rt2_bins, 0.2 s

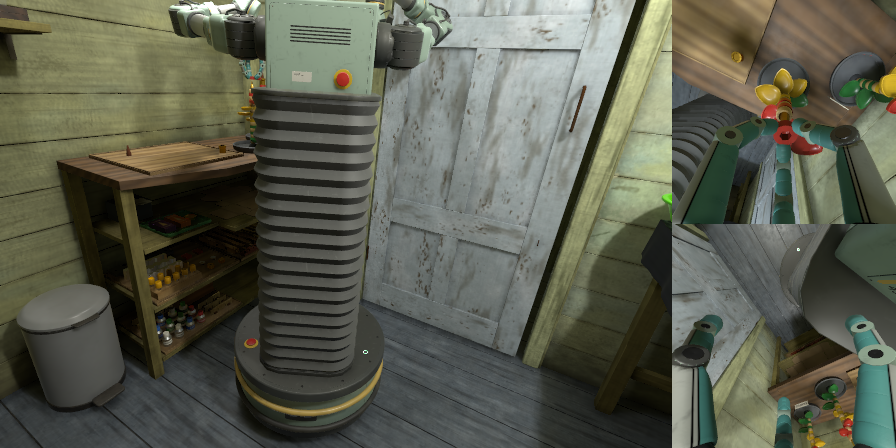R 239 -138 1171, 0 0 -100, 0 100 0, 142, tips 0 -82 147, 71 41 147, -71 41 147. L 511 329 1106, 1 2 -100, 87 50 2, 21, tips 0 19 146, 14 -8 146, -17 -10 146. Base. Camera -1017 -82 1117, 92 1 -39, 4 -100 6

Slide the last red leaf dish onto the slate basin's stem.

0 128 128 128 128 128 128 0 128 128 128 128 128 128 128 128 128 128 128 114 128 128 128 246 128 128 128 128 128 128 128 128 128 128 128 128
